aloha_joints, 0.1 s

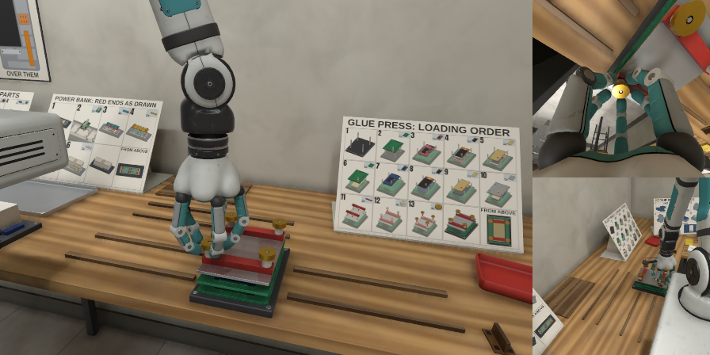R joints 62 22 139 0 19 45, 218 -300 96, 0 0 -100, -30 -95 0, 34, tips 0 -25 147, 24 -8 147, 15 21 147, -14 20 146, -24 -8 146. Torso joints 737. Base. Camera -199 -474 361, 93 19 -32, 21 -98 4
[1.088, 0.386, 2.420, 0.004, 0.334, 0.784, 0.22, 0.000, -0.025, 0.147, 0.024, -0.008, 0.147, 0.015, 0.021, 0.147, -0.014, 0.020, 0.146, -0.024, -0.008, 0.146, 0.737, 0.000, 0.000, 0.000]

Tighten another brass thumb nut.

[1.087, 0.386, 2.421, 0.000, 0.333, 0.342, 0.22, 0.000, -0.025, 0.147, 0.024, -0.008, 0.147, 0.014, 0.020, 0.146, -0.014, 0.020, 0.147, -0.023, -0.008, 0.146, 0.737, 0.000, 0.000, 0.000]
